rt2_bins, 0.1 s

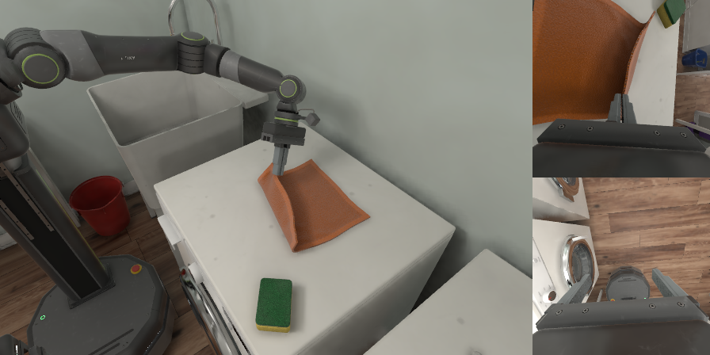R 599 28 99, 0 0 -100, 0 -100 0, 110. L 387 642 69, 32 -45 -83, -5 -89 46, 2. Camera 917 279 627, -63 39 -67, 56 83 -5

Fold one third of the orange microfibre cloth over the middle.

0 128 128 128 128 128 128 0 126 139 122 124 129 129 255
